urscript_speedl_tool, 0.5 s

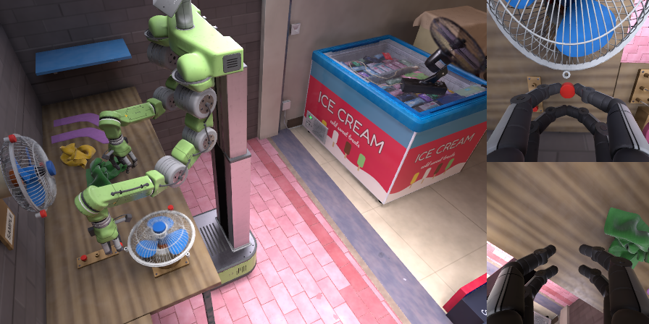R -536 1013 1070, 0 100 0, -91 0 40, 35, tips 19 -25 146, 18 25 146, -18 25 146, -18 -25 146. L -461 1009 648, 0 100 0, 43 0 -90, 14, tips 18 14 144, 18 -16 145, -18 -5 140, -18 3 140. Base. Camera 1196, 0 68 74, 100 0 0

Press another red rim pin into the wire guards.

speedl(in_tool([0.000, 0.000, 0.000, 0.00, 0.00, 0.00]), a=5) # right
rq_move(184) # right
set_thumb([0.000, 0.000, 0.000]) # right
set_index([0.000, 0.000, 0.000]) # right
set_middle([0.000, 0.000, 0.000]) # right
set_ring([0.000, 0.000, 0.000]) # right
speedl(in_tool([0.027, -0.004, 0.020, 0.01, -0.01, 0.00]), a=5) # left
rq_move(255) # left
set_thumb([0.000, 0.000, 0.000]) # left
set_index([0.000, 0.000, 0.000]) # left
set_middle([0.000, 0.000, 0.000]) # left
set_ring([0.000, 0.000, 0.000]) # left
set_base([0.000, 0.000, 0.000])
